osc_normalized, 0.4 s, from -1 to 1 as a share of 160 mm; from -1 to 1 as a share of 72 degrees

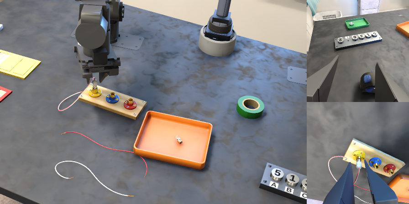R 308 -248 52, 14 5 -99, -50 87 -3, 26. L 297 334 105, 83 -37 -42, -48 -86 -19, 75. Camera 1079 53 705, -74 -15 -66, -25 97 6

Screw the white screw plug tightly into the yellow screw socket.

[0.028, 0.006, 0.001, -0.083, 0.074, 0.592, 0.31, 0.000, 0.000, 0.000, 0.000, 0.000, 0.000, -1.00]
